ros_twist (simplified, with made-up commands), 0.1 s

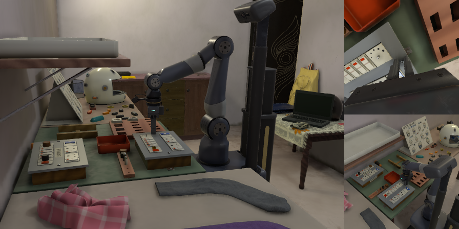R 356 12 45, 0 0 -100, -20 -98 0, 15. Base. Camera 614 1330 462, -24 -94 -25, -97 25 1

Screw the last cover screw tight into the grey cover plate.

twist: {linear: {x: 0.002, y: 0.005, z: 0.000}, angular: {x: 0.00, y: 0.00, z: 0.02}}
gripper: {position: 0.000}
cmd_vel: {linear: {x: 0.000, y: 0.000}, angular: {z: 0.00}}
